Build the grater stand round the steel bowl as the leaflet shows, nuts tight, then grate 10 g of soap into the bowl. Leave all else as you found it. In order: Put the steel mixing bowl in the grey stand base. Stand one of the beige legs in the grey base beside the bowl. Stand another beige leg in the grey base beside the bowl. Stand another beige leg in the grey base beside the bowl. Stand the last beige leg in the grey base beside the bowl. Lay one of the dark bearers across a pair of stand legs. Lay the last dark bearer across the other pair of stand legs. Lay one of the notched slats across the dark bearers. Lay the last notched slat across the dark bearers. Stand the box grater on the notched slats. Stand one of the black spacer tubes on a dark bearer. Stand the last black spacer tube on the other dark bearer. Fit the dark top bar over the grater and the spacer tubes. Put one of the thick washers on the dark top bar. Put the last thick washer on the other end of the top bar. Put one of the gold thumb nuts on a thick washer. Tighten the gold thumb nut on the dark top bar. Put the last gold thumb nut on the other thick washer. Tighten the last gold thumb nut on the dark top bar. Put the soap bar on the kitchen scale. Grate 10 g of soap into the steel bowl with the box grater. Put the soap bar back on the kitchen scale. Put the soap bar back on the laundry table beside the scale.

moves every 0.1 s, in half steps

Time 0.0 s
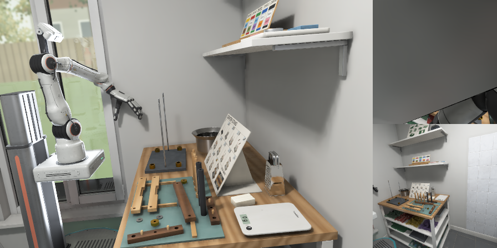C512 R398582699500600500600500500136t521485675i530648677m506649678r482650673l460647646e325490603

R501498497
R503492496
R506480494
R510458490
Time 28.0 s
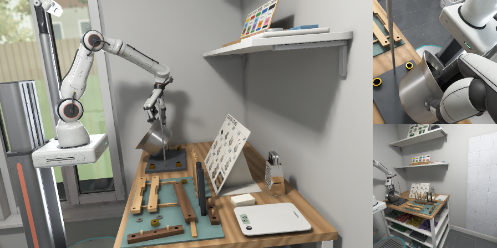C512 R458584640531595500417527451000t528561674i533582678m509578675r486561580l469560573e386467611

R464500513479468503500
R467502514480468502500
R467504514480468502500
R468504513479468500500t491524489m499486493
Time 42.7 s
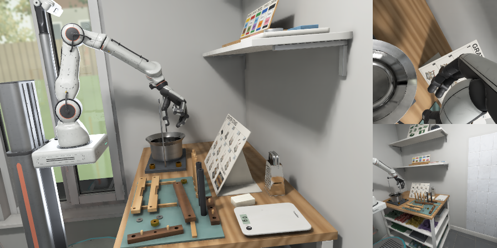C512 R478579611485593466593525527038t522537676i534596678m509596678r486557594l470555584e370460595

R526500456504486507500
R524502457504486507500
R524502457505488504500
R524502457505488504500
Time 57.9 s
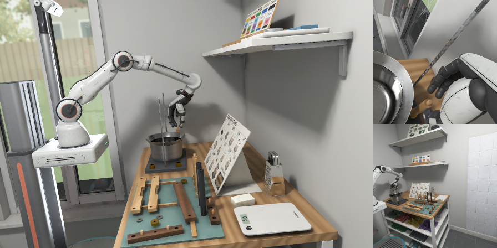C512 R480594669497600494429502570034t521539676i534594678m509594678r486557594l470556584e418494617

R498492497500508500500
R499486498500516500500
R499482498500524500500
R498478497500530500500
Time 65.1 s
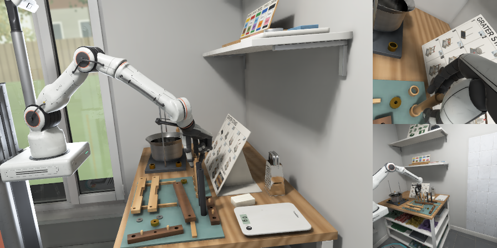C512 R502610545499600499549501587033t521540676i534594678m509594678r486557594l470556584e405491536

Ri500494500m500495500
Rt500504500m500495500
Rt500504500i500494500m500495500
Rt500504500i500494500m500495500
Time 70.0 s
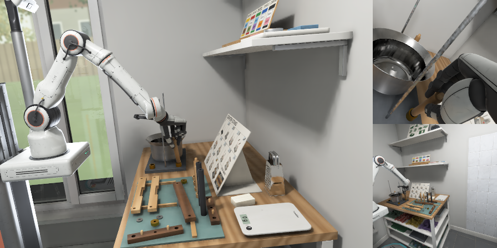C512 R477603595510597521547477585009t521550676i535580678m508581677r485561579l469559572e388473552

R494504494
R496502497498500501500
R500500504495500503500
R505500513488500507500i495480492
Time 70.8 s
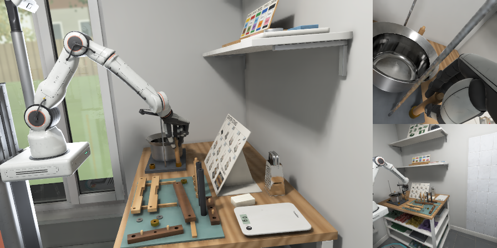C512 R479605598501600507548494587009t521550676i535580678m508581677r485561579l469559572e389474557

R505500509492500502500
hold
hold
hold
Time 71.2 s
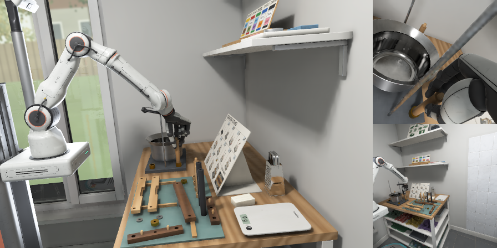C512 R479605599499600503548498587009t521550676i535580678m508581677r485561579l469559572e389475559

R497504499
R497510499
R497512499
R499510498
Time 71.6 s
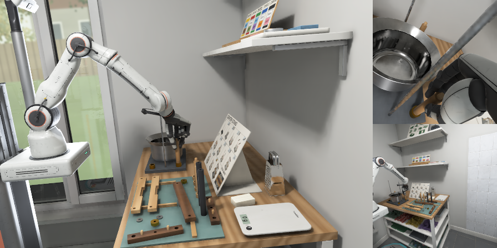C512 R479607599500600503549498587009t521550676i535580678m508581677r485561579l469559572e390475559

R499506498
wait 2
Rt502517495i497489496m500493497
Rt500499500i500499500m500499500
Ri500501500m500501500
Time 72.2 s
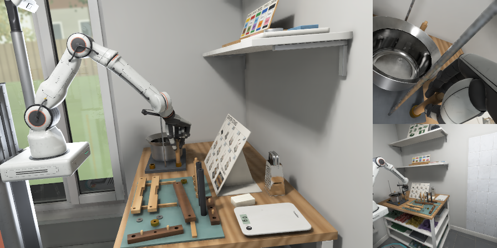C512 R479607599500600503548497587011t521549676i535581679m508582677r485561579l469559572e391476559

Rt500499500i500502500m500502500
Rt500499500i500502500m500502500
Rt500498500i500502500m500503500
Rt500492500i500512500m500509500r500500504l501498505
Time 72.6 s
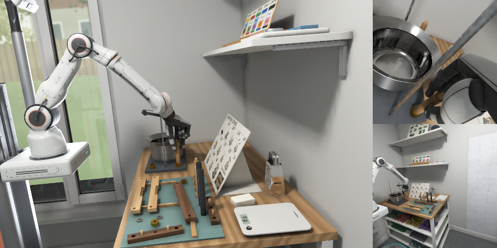C512 R479608599500600503548498587016t521546676i535583679m508584677r485561579l469559572e391476559

Rt500491500i499512499m501511500r500498505l500498505
Rt500494500i499508499m501507500r500497510l501498508
hold
Rr500501505l500500504
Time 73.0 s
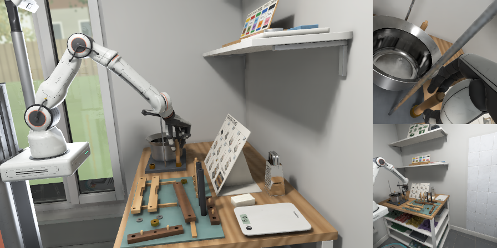C512 R479608599500600503548497587035t521538676i534595678m509594677r486558589l469556580e391476559

Rr500500503l500500502
Rt500501500r500500503l501500502
Ri500499500
R497496499r500499502l501499502
Rr500499501
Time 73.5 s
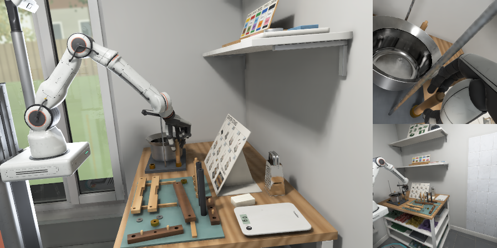C512 R479608599500600503548497587034t521539676i534594678m509594677r486558593l470556584e391476559

R497490499
R499480498
R499462498
R497446499
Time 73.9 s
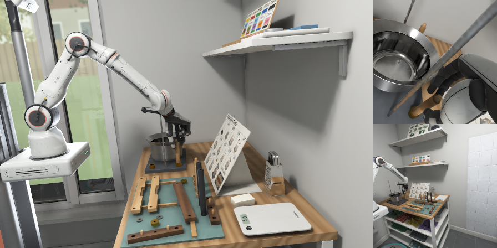C512 R479604599500600503548497587034t521539676i534594678m509594677r486557594l470555584e389474558

R497444499
R497458499
R499474498
hold
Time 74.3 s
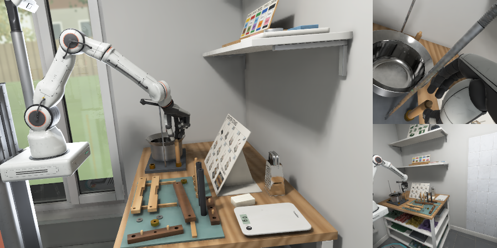C512 R479595599500600503549497587034t521539676i534594678m509594677r486557594l470555584e384471558

hold
hold
R506490490t500498500i500502500m500502500
R516482475502502499500
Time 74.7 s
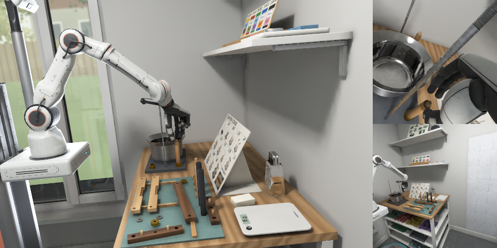C512 R480594599500600503549498587035t521539676i534594678m509595677r486557594l470555584e384471558

R530476447
R537478422
R539486405
R532496397498500501500
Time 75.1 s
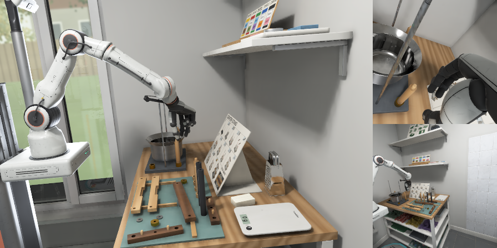C512 R486590587500600504549496587038t521537676i534596678m509596677r486557594l470555584e387473552

R529498392497500502500
R529500392496500500500
R528504395496500500500
R527504396496502500500
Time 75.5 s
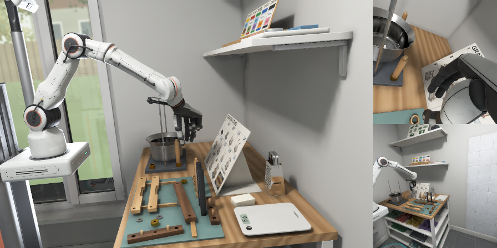C512 R494590560499600502549498587038t521537676i534596678m509596677r486557594l470555584e392478544

R527506393
R528508395
R528516399496500500500
R527522414
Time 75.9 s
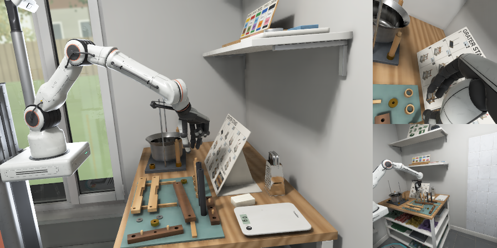C512 R500592537499600501550500587038t521537676i534596678m509596677r486557594l470555584e399485534

R517528449
R507528480
R500516500
hold
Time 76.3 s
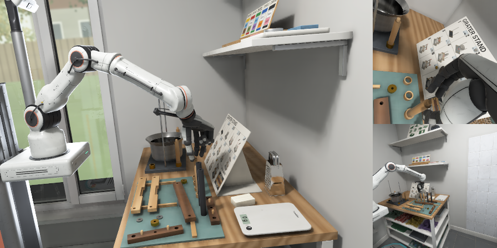C512 R503598530499600500550501587038t521537676i534596678m509596677r486557594l470555584e402491531

R498498501
R498498501
hold
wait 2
R497498504
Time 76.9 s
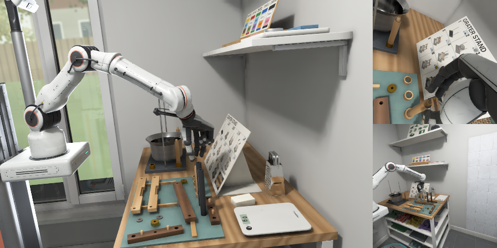C512 R503598530499600499550501587038t521537676i534596678m509596677r486557594l470555584e402490531

hold
hold
hold
R497512499t501502500
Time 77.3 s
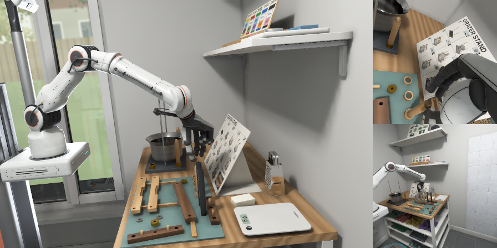C512 R503598531499600499550501587038t521537676i534596678m509596677r486557594l470555584e402490531

R497528499t501509498i499496499m500496499r500500497l500500498
R497540499t500502500i499500500m500499500r500500499l501500500
R498542501t501508498i499496499m500496499r500500498l501500498
R498540501t500496501i501501501m500500501r500500501l500500501
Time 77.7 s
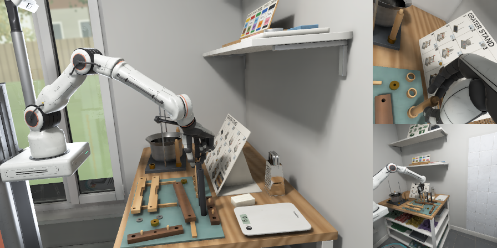C512 R502607531499600499550501587027t522544675i533593677m509593677r486557592l470555583e405493530

R498532501t500502500i500499500m500498500r500501500l500500501
R498516501t499495502i501501501m500501501r500500502
R497504499r500500501
hold
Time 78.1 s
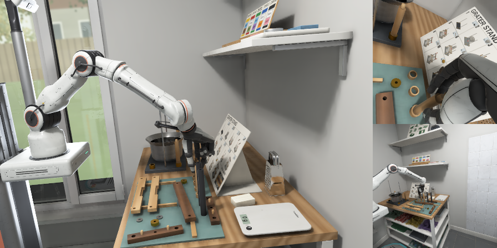C512 R502611531499600499550501587033t521540677i534594678m509593678r486557594l470555584e406495530

Rt500503500i500497500m500497500
Rt500506500i500494500m500495500
Rt500506500i500494500m500495500
Rt500505500i500494500m500495500
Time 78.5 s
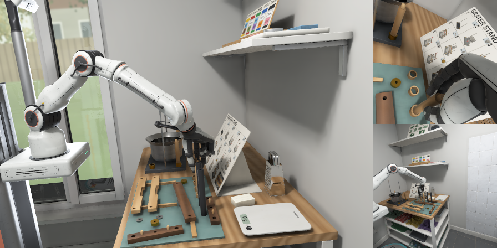C512 R502610530499600499550501587023t521545677i534588678m509589678r486557594l470555584e406495530

Rt500505500i500494500m500495500
Rt500505500i500494500m500495500
Rt500505500i500494500m500495500
Rt501507498i499496499m500497499
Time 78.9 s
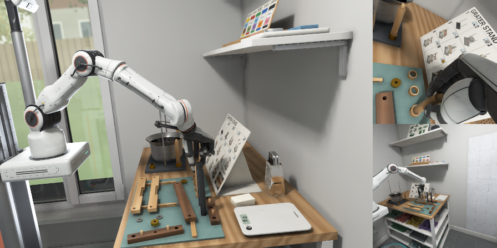C512 R503610530499600499550501587014t521548678i535582679m509584679r486557594l470555584e406495530

Rt502521492i498491496m499492495r500501496l501501497
Rt503533486i496486493m499486492r500500496l501501496
Rt504535486i496483493m499484492r500500496
Ri496482493r500500496l501501496
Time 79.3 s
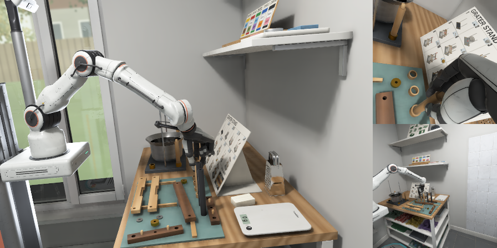C512 R502610530499600499550501587010t521552676i534583678m508583677r486557589l470556580e406495530

Rt504532487r500500496
Rr500501496l500501497
Rr500501496l500501497
R498494501
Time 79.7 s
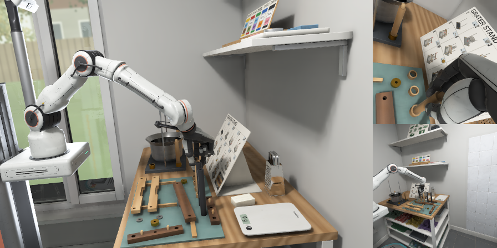C512 R502610530499600499550501587010t521552676i534583678m508583677r486558584l470558576e406495530

R498482501i497481493r499501496l500501497
R498468501
R497454502500502500500
R497446504499506503500t503532487r500502498l500501499
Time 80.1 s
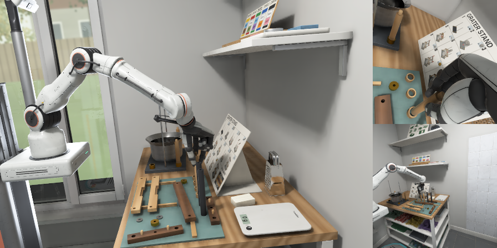C512 R502603531499600499551501586009t521552676i535582678m508583677r486559581l469559573e404492530

R494456515497516506500
R493470524492526511500
R488480532491530512500
R486478533492532511500
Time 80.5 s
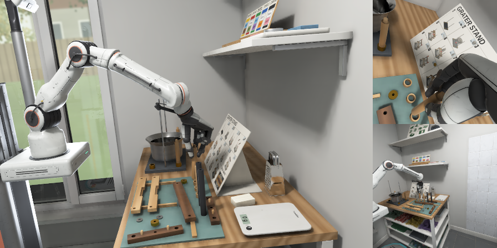C512 R501597536491599495566510574009t521552676i535582678m508583677r486560580l469560573e400486535

R481478536494534510500
R482480538493532508500
R482482538492530507500
R480482539495530507500
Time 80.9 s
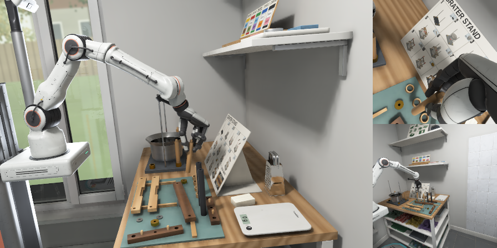C512 R497593544483598494581517556009t521552676i535582678m508583677r486560580l469560573e393479542

R478484535495530507500
R478484535494530506500
R477486536496528505500
R476486534497528504500
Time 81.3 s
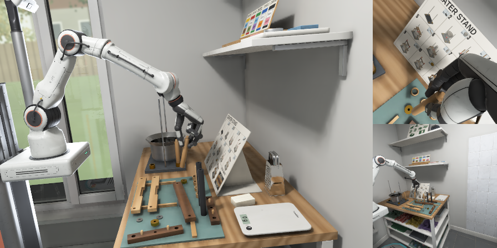C512 R492590551477597496591523535009t521552676i535582678m508583677r486560580l469560573e387473548

R475488533497528504500
R475488533497526504500
R472490532497526504500
R472490532497526504500
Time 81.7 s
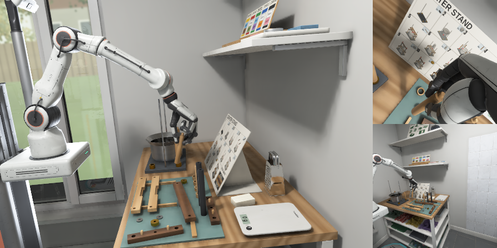C512 R486588559475597499596525516009t521552676i535582678m508583677r486560580l469560573e381469552

R472492532499526503500
R472492532499526503500
R469492531499526503500
R467494532499528503500
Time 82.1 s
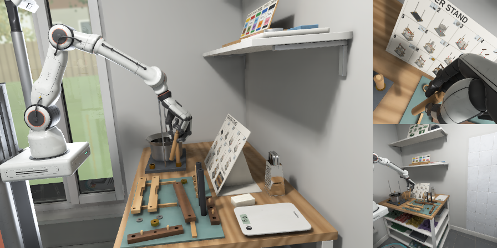C512 R480587566474596504596526496009t521552676i535582678m508583677r486560580l469560573e375466555

R466496530499528503500
R466496530499526503500
R465498531499528503500t504532487i495481493r499501499
R463500532499528503500
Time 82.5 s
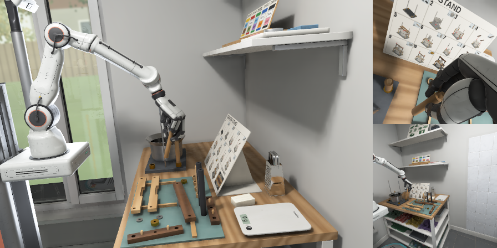C512 R473587573474596509593527475009t521552676i535582678m508583677r485561579l469560572e370464558

R460502531498528501500
R459504532498530501500
R459506532497530504500
R459510532497530504500
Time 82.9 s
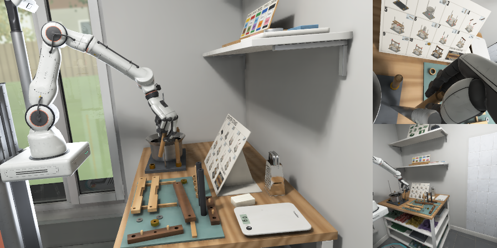C512 R465588581476596513585527455009t521552676i535582678m508583677r485561579l469560572e365463560

R457512533498532501500
R454516533497532499500
R454516533495532498500
R454518533495534498500
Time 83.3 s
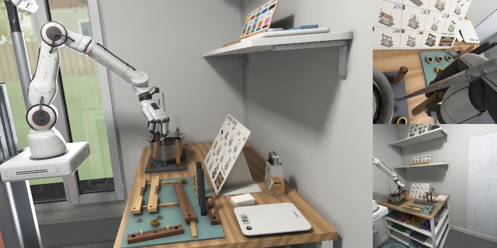C512 R456592588481597516572524435009t521552676i535582678m508583677r485561579l469560572e362462563

R457520533496534497500
R458520531495534496500
R465518527494532494500
R471520521494528494500
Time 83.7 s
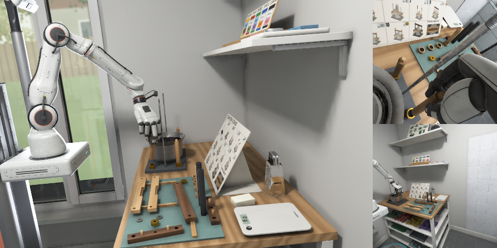C512 R448596595490598515554518418009t521552676i535582678m508583677r485561579l469560572e362463568

R483526510499516498500
R494528501t505532487i495480492
R499516498501500502500
R499504498
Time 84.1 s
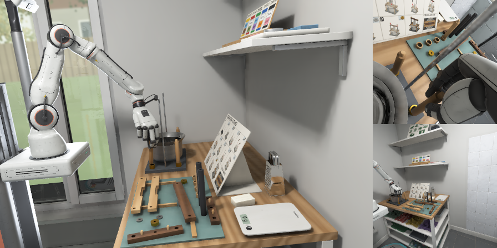C512 R447601596491598515550518415009t521552676i534582678m508583677r485561579l469560572e365464571

hold
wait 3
R500498496
hold
R500498496
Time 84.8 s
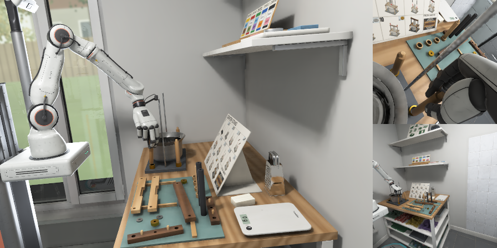C512 R447601596491598515550518415009t521552676i534582678m508583677r485561579l469560572e365464570

hold
hold
hold
R497500499499500498500
R497502499
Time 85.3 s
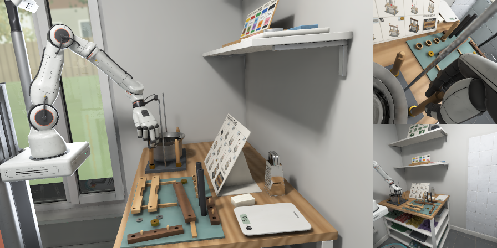C512 R447601596492599515550517415009t521552676i534582678m508583677r485561579l469560572e365464570

R497506499497500499500
R499506498497500499500
R503506496
R502504492
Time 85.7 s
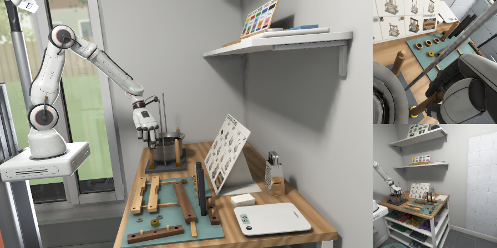C512 R447602596492599514550516415009t521552676i534582678m508583677r485561579l469560572e366465571

R501504493499500498500
R500502496496500497500
R494502506493500495500t504532487i495479491m500486494
R490502515486500492500
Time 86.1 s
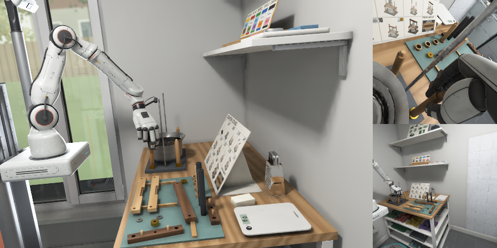C512 R447603596495599510551511415010t521552676i534582678m508583677r485561579l469560572e366465572

R486502519482500487500
R485504522482500487500
R486506519483500491500
R489504513490500494500
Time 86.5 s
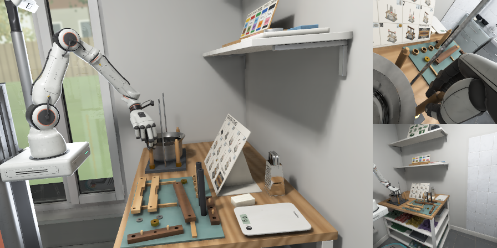C512 R445604600503600497551496414010t521552676i533582678m508583678r485561579l469560572e367467579

R494502506494500497500
hold
R499500498
hold
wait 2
